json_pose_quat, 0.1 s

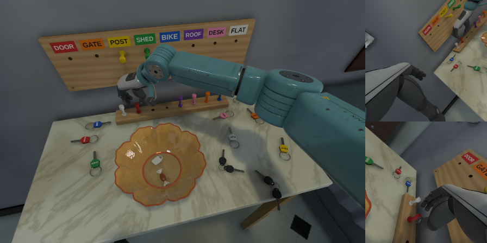R 651 47 96, 25 1 -97, 48 87 13, 25, tips 15 26 124, 24 67 125, 7 66 125. L 451 400 241, -1 0 -100, -99 15 1, 96, tips 15 12 123, 21 -106 124, 4 -106 125. Base. Head -13 49. Camera 176 -17 503, 64 -14 -75, -22 -98 0
{"right": {"position": [0.651, 0.047, 0.096], "rotation": [0.120, 0.255, 0.959, 0.035], "gripper": 0.025, "thumb": [0.015, 0.026, 0.124], "index": [0.024, 0.067, 0.125], "middle": [0.007, 0.066, 0.125]}, "left": {"position": [0.451, 0.400, 0.241], "rotation": [0.001, 0.652, -0.758, -0.004], "gripper": 0.096, "thumb": [0.015, 0.012, 0.123], "index": [0.021, -0.106, 0.124], "middle": [0.004, -0.106, 0.125]}, "base": [0.000, 0.000, 0.000], "head": [-0.219, 0.854]}

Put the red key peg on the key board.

{"right": {"position": [0.653, 0.046, 0.093], "rotation": [0.121, 0.256, 0.959, 0.035], "gripper": 0.026, "middle": [0.007, 0.067, 0.125]}, "left": {"position": [0.451, 0.400, 0.240]}}
